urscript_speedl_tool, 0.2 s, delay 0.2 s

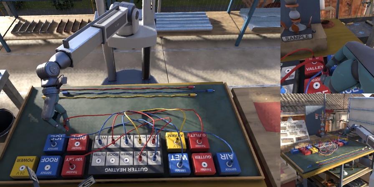R -302 693 413, 54 79 -29, -47 0 -88, 0, tips 14 42 122, 17 64 122, 7 33 70, -8 29 64, -17 31 56. Base. Camera 849, 0 77 64, 100 0 0

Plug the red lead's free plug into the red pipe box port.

speedl(in_tool([-0.036, 0.000, 0.051, 0.01, 0.01, 0.00]), a=5)
rq_move(255)
set_thumb([0.003, -0.005, 0.005])
set_index([0.001, 0.006, 0.005])
set_middle([0.000, 0.000, 0.000])
set_ring([0.000, 0.000, 0.000])
set_little([0.000, 0.000, 0.000])
set_base([0.000, 0.000, 0.00])
